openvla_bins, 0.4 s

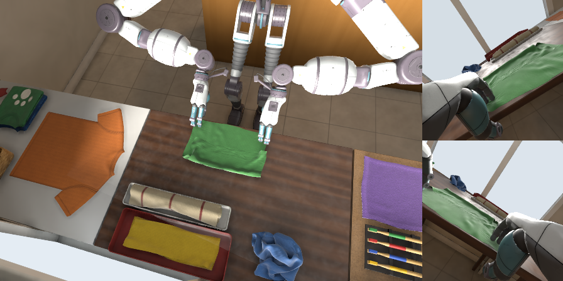R -47 -102 1207, -5 75 66, -26 63 -73, 61, tips 21 18 153, 30 98 155, 6 100 155. L 230 -37 1144, 2 61 79, 26 -77 58, 60, tips 21 -18 153, 30 -98 155, 6 -100 154. Base. Camera 1812, -7 -45 -89

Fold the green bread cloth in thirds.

130 125 135 102 122 133 124 128 128 128 128 128 128 128 127 128 131 123 138 88 120 135 128 128 128 128 128 127 127 128 129 129 128 128 128
